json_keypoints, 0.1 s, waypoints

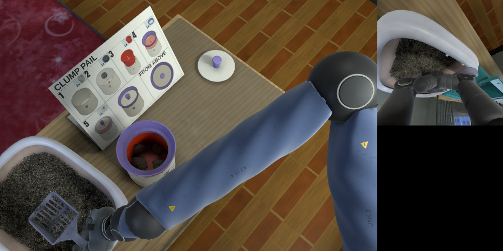R 705 115 180, 36 44 -82, -73 68 4, 0, tips 0 -2 164, 15 -27 117, -15 32 178. Base. Camera 444 -28 1173, 30 -26 -92, -65 -76 0
{"arm": {"points": [662.4, 62.5, 279.1, 712.7, 108.4, 179.8, 698.1, 122.0, 180.7], "thumb": [0.0, -2.0, 164.0], "index": [15.2, -26.5, 116.8], "middle": [-15.2, 32.3, 178.3]}, "base": [0.0, 0.0, 0.000]}

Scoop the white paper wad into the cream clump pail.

{"arm": {"points": [696.4, 75.0, 295.7, 733.3, 117.2, 189.1, 718.7, 130.7, 191.3], "thumb": [0.0, 2.8, 162.0], "index": [15.2, -27.0, 116.0], "middle": [-15.2, 16.5, 173.2]}, "base": [0.0, 0.6, 0.000]}
